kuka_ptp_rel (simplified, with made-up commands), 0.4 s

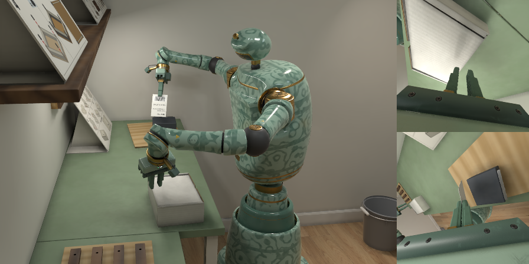R joints 95 93 -73 96 153 -107 -121, 422 -465 222, 17 48 -86, -28 -81 -51, 0. L joints 93 58 -82 79 137 -98 -25, 559 336 123, 1 -40 -92, 96 25 -10, 19. Torso joints 260. Base. Camera 727 1624 766, -22 -92 -33, -97 23 2

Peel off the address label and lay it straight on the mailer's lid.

R: PTP_REL {A1 -1.89, A2 -4.53, A3 2.12, A4 18.62, A5 -20.44, A6 21.03, A7 29.21}
